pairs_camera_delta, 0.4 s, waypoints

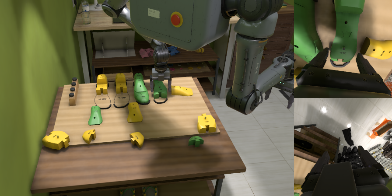R 607 13 1293, 1 83 55, 73 37 -57, 94. L 77 -50 1582, 2 84 54, 100 -3 1, 87. Base. Camera 892, -1 -83 -55

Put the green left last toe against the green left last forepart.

R: position x=+0 y=+0 z=-1 | L: position x=+27 y=+18 z=-78 rotation rx=+0.4 ry=+28.1 rz=+18.6 | base forward=+0 left=+0 turn_left=+0.0
